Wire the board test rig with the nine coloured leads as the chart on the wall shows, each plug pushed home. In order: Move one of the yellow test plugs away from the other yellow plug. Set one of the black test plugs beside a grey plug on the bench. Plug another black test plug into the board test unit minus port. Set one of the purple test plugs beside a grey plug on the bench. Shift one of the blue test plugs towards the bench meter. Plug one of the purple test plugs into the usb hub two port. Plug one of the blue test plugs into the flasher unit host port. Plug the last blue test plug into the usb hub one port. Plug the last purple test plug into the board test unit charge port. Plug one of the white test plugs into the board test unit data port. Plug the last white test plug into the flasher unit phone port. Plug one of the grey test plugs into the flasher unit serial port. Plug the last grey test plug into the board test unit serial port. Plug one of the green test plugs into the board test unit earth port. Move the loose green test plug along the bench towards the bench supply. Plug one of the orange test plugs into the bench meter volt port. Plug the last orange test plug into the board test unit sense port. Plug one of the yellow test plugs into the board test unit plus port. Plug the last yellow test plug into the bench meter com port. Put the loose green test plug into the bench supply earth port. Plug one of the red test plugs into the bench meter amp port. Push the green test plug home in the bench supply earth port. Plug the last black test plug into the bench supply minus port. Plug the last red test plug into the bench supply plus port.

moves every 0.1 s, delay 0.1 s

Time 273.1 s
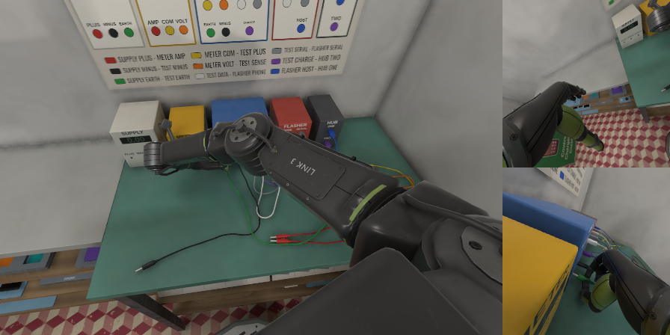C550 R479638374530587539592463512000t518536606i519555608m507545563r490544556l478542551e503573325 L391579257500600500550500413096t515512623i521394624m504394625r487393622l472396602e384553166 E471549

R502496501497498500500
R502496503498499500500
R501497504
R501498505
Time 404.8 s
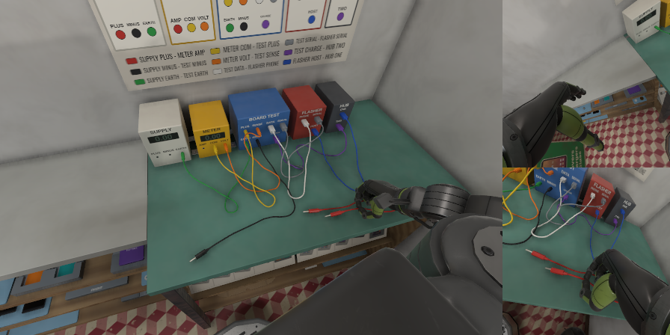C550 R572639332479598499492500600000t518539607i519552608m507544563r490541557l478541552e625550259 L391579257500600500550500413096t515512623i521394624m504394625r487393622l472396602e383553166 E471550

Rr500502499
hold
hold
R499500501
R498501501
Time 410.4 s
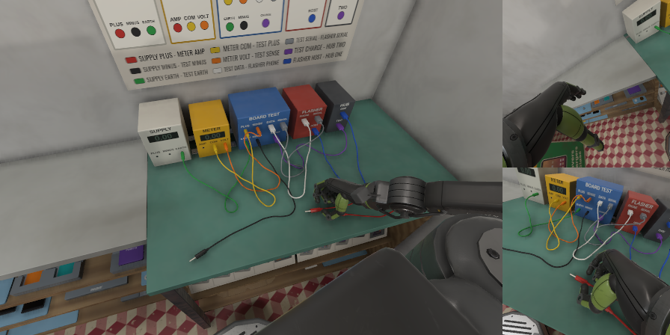C550 R545641333458590486469500595010t518529606i518565607m507543574r490540566l479539559e623555279 L391578257500600500550500413096t515512623i521394624m504394625r487393622l472396602e383553166 E471549

R499507499
R499505500
hold
R500501500
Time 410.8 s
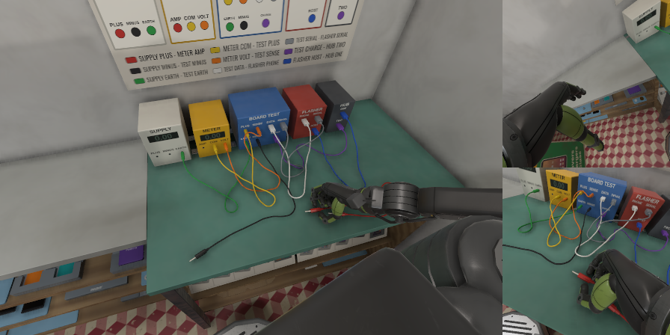C550 R545645333458590486469500595010t518529606i518565607m507543574r490540566l479539559e623558280 L391578257500600500550500413096t515512623i521394624m504394625r487393622l472396602e383553166 E471549

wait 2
Rt499505501i500495501
hold
Rt500504500
Rt500502500i501495500
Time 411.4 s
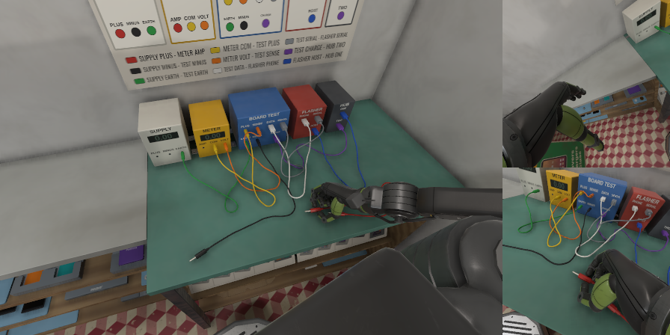C550 R545645333458590486468500595004t518533606i518561608m507543574r490540566l479539559e623558280 L391578257500600500550500413096t515512623i521394624m504394625r487393622l472396602e383553166 E471549

Ri501494500
Rt500498500
Ri500499500
Rt500507496i501494495m500500499r500500498l500500499
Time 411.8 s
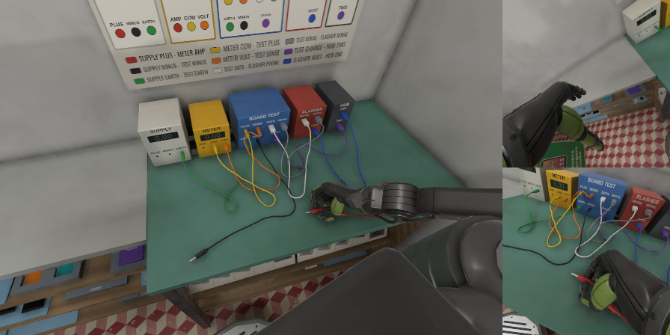C550 R545645333458590487469499595002t518533606i519556608m507543574r490540566l479539559e623558280 L391578257500600500550500413096t515512623i521394624m504394625r487393622l472396602e383553166 E471549

Rt502516492i503487491m500500497r500500497l500500497
Rt502521489i503483488
R500498500t502517491i503485490m500500497r500500497
R500494500t502514493i503486492m500500497r500500497l501500498
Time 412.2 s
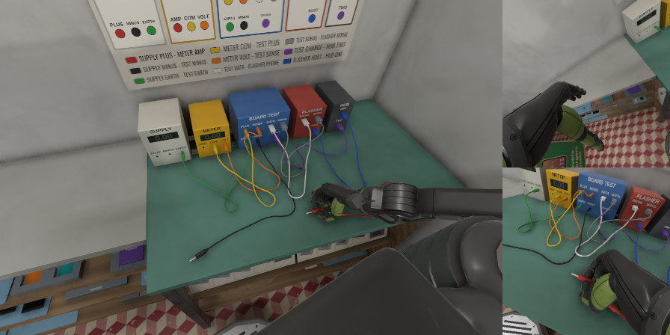C550 R545645333458590486469500595000t518536605i519555607m507543571r490540564l479539557e623558280 L391578257500600500550500413096t515512623i521394624m504394625r487393622l472396602e383553166 E471550

R500486500t501510495i502490494m500500497l501501498
R500476500t501508496i501492495m500500497r500500497l501501498
R500473500m500500497r500500497l500500498
R500478500t501509495i499490494m500500497l500500498e500486495
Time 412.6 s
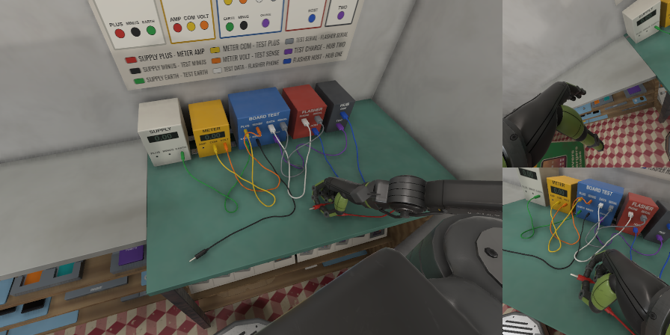C550 R545638332458590486469500595000t518536606i520555607m507543568r490540560l479540554e623553278 L391578257500600500550500413096t515512623i521394624m504394625r487393622l472396602e383553166 E471549

R499486500i502491495m500500497r500501497l500500498
R499493501t501508496m500500497l500501498
Rm500501498
Rr499501499
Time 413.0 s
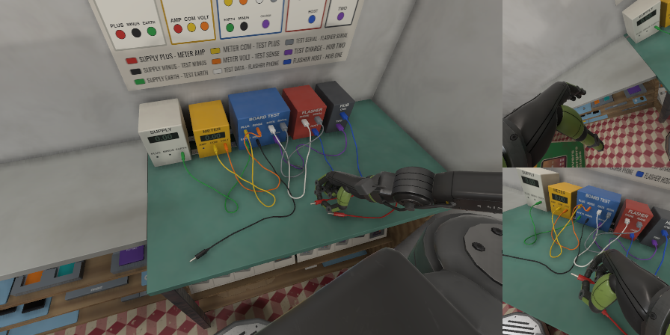C550 R545633332458590486469500595000t518536606i520556608m507543564r490541557l479541552e624549277 L391579257500600500550500413096t515512623i521394624m504394625r487393622l472396602e383553166 E471549

hold
R493498505500500499500m500501499r499501499l500501499
R482494514500501499500
R468491520499505498500
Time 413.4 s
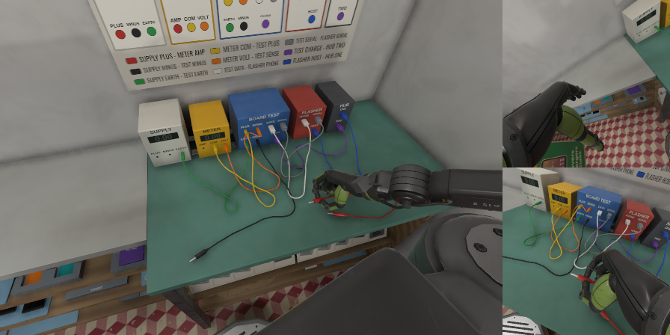C550 R542633334458590486469500595000t518536606i520556608m507545563r490542556l478541551e623550278 L391579257500600500550500413096t515512623i521394624m504394625r487393622l472396602e383553166 E471549

R457490522498511496500r500502499
R451489523498517494500
R449489522496521492500t502510495i501490494e455495581
R448491518493524491500t502512493i501488492
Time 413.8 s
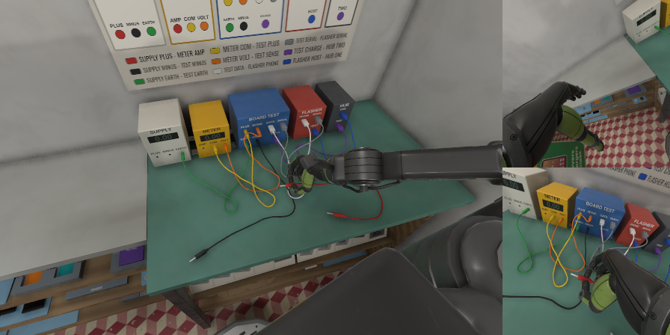C550 R524628344463592491488505599000t518536606i520556608m507545562r490543556l478542551e616555298 L391579257500600500550500413096t515512623i521394624m504394625r487393622l472396602e383553166 E471549

R452494513492525492500t502514492i501486491e433495569 Le500500501
R457495510492525494500t502517490i501484489
R462499507492525495500t503518488i502482487
R465499507496525496500t503519488
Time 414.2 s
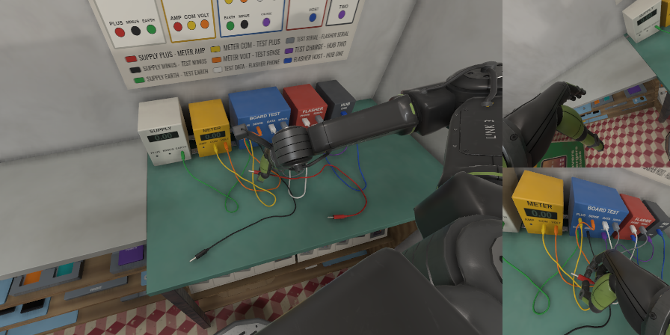C550 R504625349470595492526516595000t518536606i519555608m507545562r490543556l478542551e589552328 L391578257500600500550500413096t515512623i521394624m504394625r487393622l472396602e383552166 E471549

R469501505500526497500
R471502504503526497500
R473502503507525496500e441502512
R475502504510524495500
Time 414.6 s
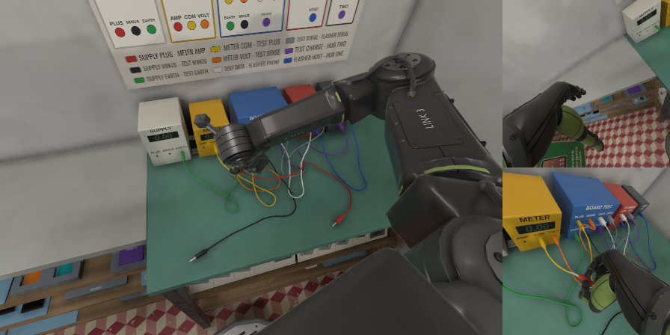C550 R490626352474597504561513578000t518536606i519555607m507545562r490543556l478542551e562553339 L391578257500600500550500413096t515512623i521394624m504394625r487393622l472396602e383552166 E471550

R476502504512522493500
R477502505513521490500t502516491i503485490e440518495
R477501506513521488500t502511494i503488493m500500499l500501499
R476501509511519488500t502509495i502490494
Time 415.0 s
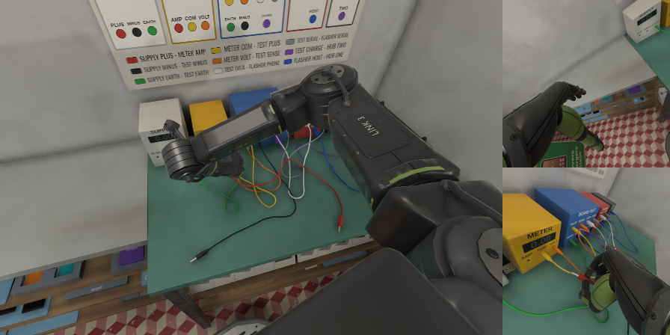C550 R480628355492596528584491553000t518536606i519555608m507545562r490543556l478542551e535558340 L391579257500600500550500413096t515512623i521394624m504394625r487393622l472396602e384553165 E471550

R477500514509516489500t502508496i502492495
R478499518507514490500i502491495m500500501l500499501
R481504520505511493500t501509495
R487513520503507497500t501511494i501489493
